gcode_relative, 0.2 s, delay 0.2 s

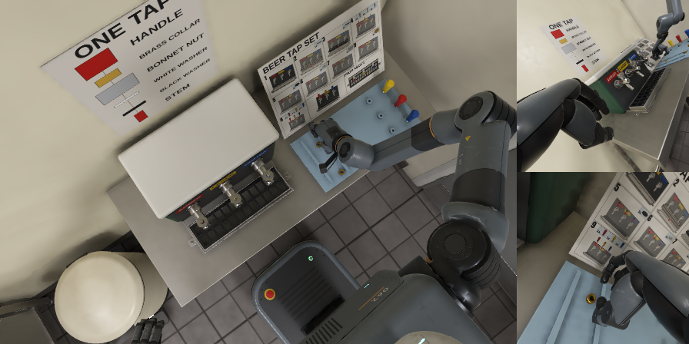R 453 -334 845, 1 -1 -100, 97 -26 1, 13, tips 17 26 108, 26 66 109, 6 44 75, -13 40 67. L 330 371 976, 37 -39 -84, -61 59 -54, 22, tips 17 -27 123, 25 -66 124, 6 -66 125, -14 -66 121. Base. Camera 316 44 2107, 15 -13 -98, -65 -76 0

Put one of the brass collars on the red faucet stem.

T1 G91 G1 X0.0 Y0.0 Z-4.0
T2 G91 G1 X0.0 Y0.0 Z0.0 A0.0 B0.0 C0.0 S22.2
